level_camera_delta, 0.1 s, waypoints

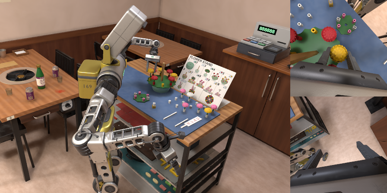R 163 781 795, 38 91 20, 46 0 -89, 110. L 105 832 1810, -8 91 -41, -97 1 22, 48. Base. Camera 1000, 4 51 86, 100 -7 0

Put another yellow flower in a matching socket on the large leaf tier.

R500500500500500499500 L500502500500500499490 B500500500
